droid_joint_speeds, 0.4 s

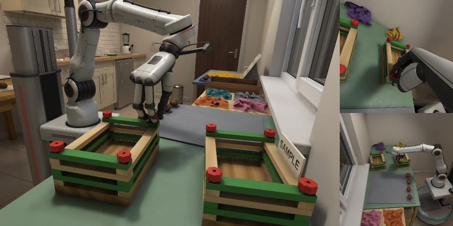R joints 20 17 86 -69 102 74, 530 -319 128, 0 -1 -100, -49 -87 0, 15, tips 20 46 176, 35 81 177, 9 85 178, -14 61 79, -31 59 72. Torso joints 347. Base. Camera 689 -908 347, -18 93 -32, 98 20 4

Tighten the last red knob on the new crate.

[0.00, 0.00, 0.00, 0.00, 0.00, 0.00, 0.88, -0.037, -0.094, 0.038, 0.013, 0.049, 0.020, 0.002, 0.050, 0.023, 0.000, 0.000, 0.000, 0.000, 0.000, 0.000, 0.000, 0.000, 0.000, 0.000]
